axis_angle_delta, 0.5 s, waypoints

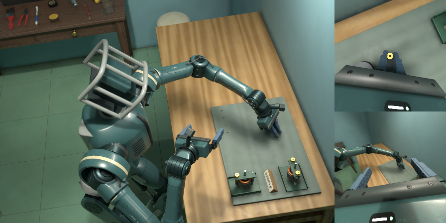R 385 -50 432, 22 94 -25, 96 -17 21, 110. L 638 296 32, 51 -16 -85, -32 -95 -1, 16. Base. Camera 596 -992 1635, -22 63 -75, 97 23 -10

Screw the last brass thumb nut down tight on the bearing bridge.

right position: 0.0 0.0 0.0
left position: -0.6 -1.7 3.0; gripper: 1.0
base: 0.0 0.0 0.0
